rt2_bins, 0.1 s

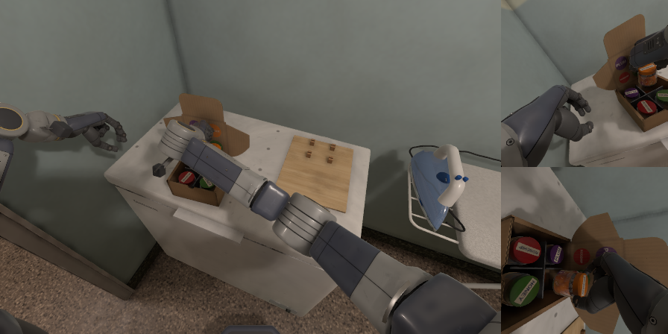R 621 122 147, 30 -49 -82, 85 53 0, 28, tips 16 17 125, 15 76 125, 6 45 63, -10 43 56, -22 41 51. L 583 376 207, 14 -25 -96, -94 27 -21, 17, tips 15 -31 124, 24 -63 126, 6 -63 125, -10 -40 66, -22 -39 59. Base. Head 0 49. Camera 112 3 659, 65 0 -76, 0 -100 0

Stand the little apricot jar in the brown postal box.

0 128 128 116 128 128 128 220 128 128 128 128 128 128 128 128 128 128 128 128 128 128 128 128 128 128 128 128 128 208 128 128 128 128 128 128 128 128 128 128 128 128 128 128 128 128 128 128 128 128
